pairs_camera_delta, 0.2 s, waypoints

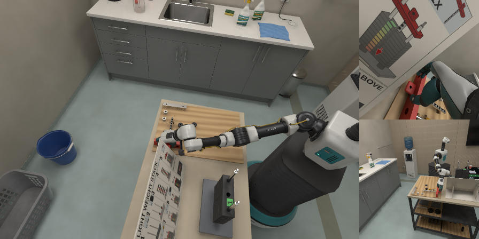R -74 147 1090, -5 45 89, -99 -14 1, 56, tips 15 11 124, 24 83 125, 6 82 125, -10 40 66, -21 39 60. Base. Camera 1048, 7 -59 -80

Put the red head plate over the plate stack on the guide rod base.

position x=+1 y=+10 z=+22 thumb thumb_x=+0 thumb_y=+0 thumb_z=+0 index index_x=+0 index_y=-1 index_z=-1 middle middle_x=+0 middle_y=+0 middle_z=+0 ring ring_x=+0 ring_y=+0 ring_z=+0 little little_x=+0 little_y=+0 little_z=+0 | base forward=+0 left=+0 turn_left=+0.0
